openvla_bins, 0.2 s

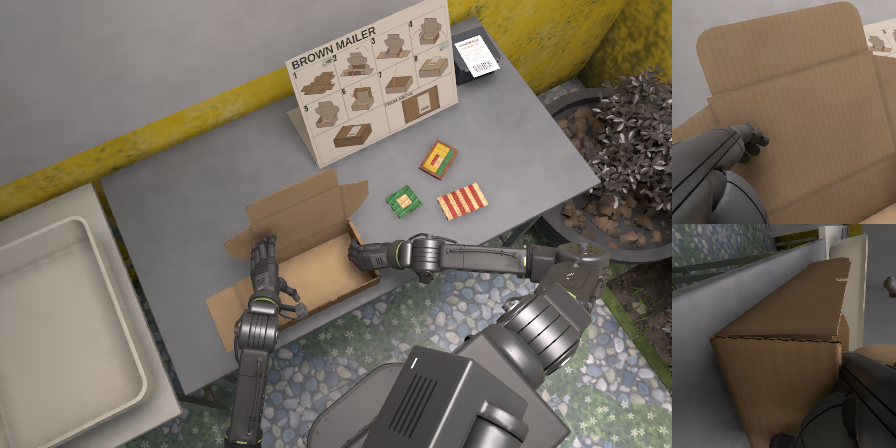R 62 65 1302, -27 -29 92, -91 40 -14, 3, tips 8 32 102, 16 48 103, 3 49 104, -10 49 102, -24 49 91. L -106 93 1184, 37 -9 93, 38 92 -6, 81, tips 13 31 89, 17 -110 90, 3 -110 91, -10 -109 89, -26 -105 70. Base. Camera 2050, 0 -36 -93

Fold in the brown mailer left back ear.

128 128 128 128 128 128 0 128 128 128 128 128 128 128 128 128 128 128 128 128 128 128 131 136 125 128 128 129 255 128 128 128 128 128 128 128 128 128 128 127 127 128 128 128 128 128 128
